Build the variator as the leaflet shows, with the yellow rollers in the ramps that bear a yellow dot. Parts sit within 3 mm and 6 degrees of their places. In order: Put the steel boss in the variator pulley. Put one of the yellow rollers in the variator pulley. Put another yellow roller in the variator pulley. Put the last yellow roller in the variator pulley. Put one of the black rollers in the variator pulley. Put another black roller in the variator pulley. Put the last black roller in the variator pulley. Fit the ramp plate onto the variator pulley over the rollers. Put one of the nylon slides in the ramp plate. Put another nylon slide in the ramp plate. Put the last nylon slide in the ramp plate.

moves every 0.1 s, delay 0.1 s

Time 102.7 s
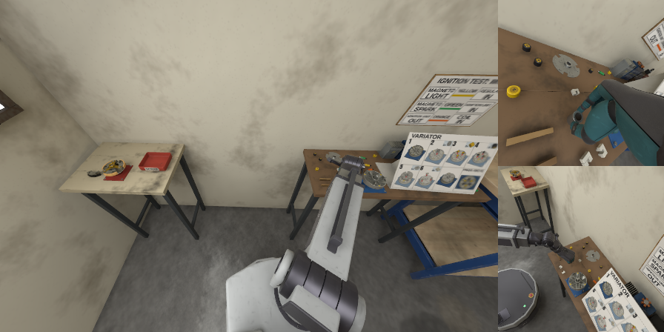C548 R627678392499600500569500572003t515530622i516564623m507532576r492529569l484530561e597626348

R535470493
R546471491
R551474490500500499500t500508498m500500498r500500497
R553478490
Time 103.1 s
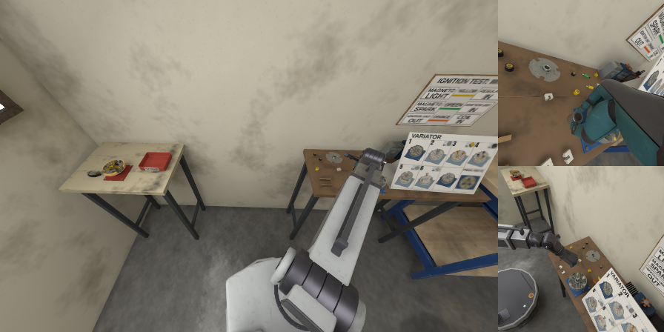C548 R645665388499600501569500572003t515530622i516564622m507533574r492529567l483531559e612616347

R553482490
R546488491
R534495493
R521499496
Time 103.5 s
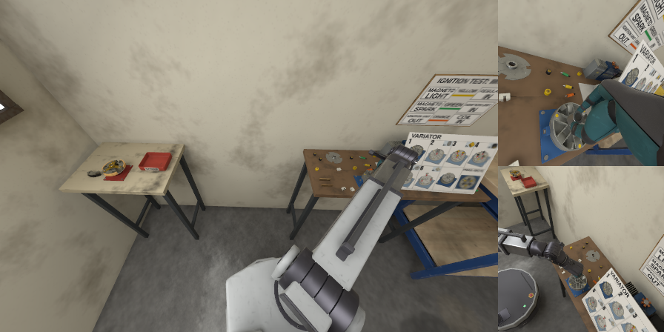C548 R665660384499600501569500573003t515530622i516564622m507533573r492529566l483531558e630611345

R508500499500500499500
hold
hold
hold
